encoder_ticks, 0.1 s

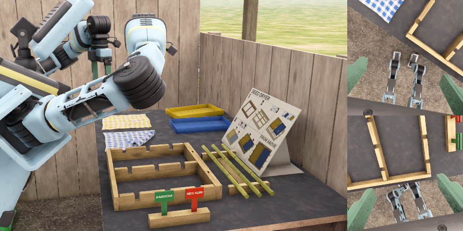R joints 153 52 -88 108 -61 108 -99, 419 -252 352, 3 1 -100, -33 -95 -2, 93. L joints 134 25 -66 101 -68 116 -95, 422 98 343, 0 0 -100, 0 -100 0, 110. Torso joints 381. Base. Camera -145 -1212 600, 55 79 -28, 82 -57 1
3788,2635,1049,3280,1357,3281,924,93,3578,2329,1294,3200,1272,3363,963,110,381,0,0,2048

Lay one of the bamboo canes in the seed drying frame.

3765,2636,1004,3264,1304,3233,982,88,3575,2330,1292,3201,1270,3362,962,110,383,0,0,2048
